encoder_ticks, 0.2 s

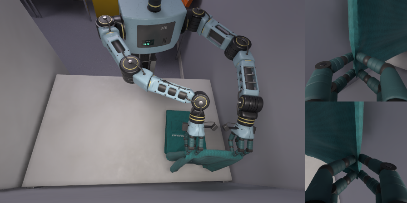R joints 91 -8 -86 45 40 -77 74, 708 8 417, 73 -22 -65, 62 -19 76, 1, tips 17 -7 130, 19 11 131, -19 10 132, -19 -6 130. L joints 93 33 -92 59 -98 42 -166, 766 205 415, 73 -22 -65, -62 18 -76, 0, tips 20 7 128, 19 -10 130, -19 -7 131, -19 10 129. Torso joints 852. Base. Camera 730 -230 1056, -40 19 -90, 26 96 9
3079,1959,1072,2564,2506,1172,2892,1,17,-7,130,19,11,131,-19,10,132,-19,-6,130,3108,2419,1004,2717,928,2531,160,0,20,7,128,19,-10,130,-19,-7,131,-19,10,129,852,0,0,2048

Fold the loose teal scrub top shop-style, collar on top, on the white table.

3066,1936,1046,2518,2461,1221,2912,0,19,19,112,19,-30,100,-19,-32,99,-19,30,101,3083,2407,1008,2688,911,2461,154,0,19,-17,114,19,28,101,-19,31,100,-19,-26,102,852,0,0,2048
